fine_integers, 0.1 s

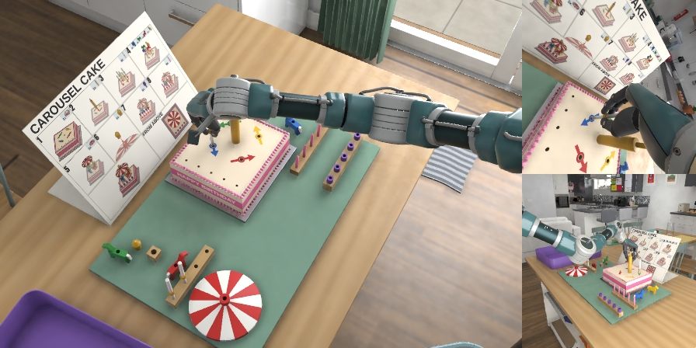R 572 -581 146, -16 -10 -98, 63 -78 -2, 6, tips 16 36 124, 24 55 125, 6 57 126, -10 42 56, -22 42 51. Base. Camera 595 235 1143, -10 -56 -82, -99 17 0
57250,-58103,14550,29049,10336,-2900,567,1575,3559,12407,2393,5527,12514,635,5724,12558,-971,4231,5623,-2195,4167,5092,0,0,0

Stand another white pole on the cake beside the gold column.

57204,-58092,14185,29048,10332,-2903,0,1607,4312,12171,2351,5186,12446,595,5191,12333,-979,4247,5602,-2165,4169,5088,-4,9,-2
